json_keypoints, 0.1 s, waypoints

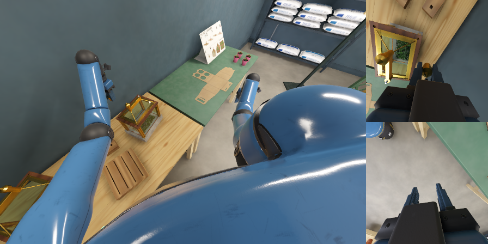R 443 -690 104, 0 0 -100, 98 -20 0, 46. L 714 103 307, 7 7 -100, 73 67 10, 26. Base. Camera 92 -32 816, 48 -25 -84, -46 -89 0
{"right": {"points": [442.5, -689.9, 223.6, 410.2, -683.4, 103.5, 475.2, -696.7, 103.6]}, "left": {"points": [705.2, 95.1, 426.7, 730.5, 118.5, 309.5, 697.1, 87.8, 305.1]}, "base": [0.0, 0.0, 0.000]}

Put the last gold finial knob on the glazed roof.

{"right": {"points": [442.2, -689.5, 224.1, 409.8, -683.1, 104.0, 474.8, -696.4, 104.1]}, "left": {"points": [701.0, 23.3, 440.5, 711.6, 36.0, 321.2, 698.8, 20.6, 320.1]}, "base": [0.0, -0.1, -0.001]}
